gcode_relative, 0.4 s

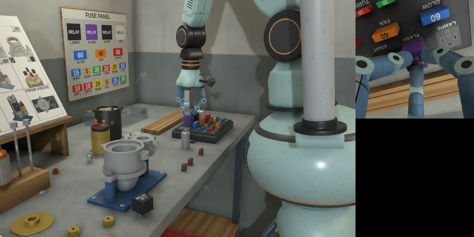R 310 -146 71, 1 -1 -100, 76 65 0, 12, tips 0 -12 144, 15 8 147, -10 8 145. Base. Camera -97 827 329, 41 -88 -26, -91 -42 0

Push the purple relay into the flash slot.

G91 G1 X-0.6 Y-0.1 Z-3.4 A0.0 B0.0 C0.0 S0.0
M100 (thumb) 0.0 3.6 -2.2
M100 (index) -7.6 -3.8 -4.7
M100 (middle) 7.1 -3.8 -3.5
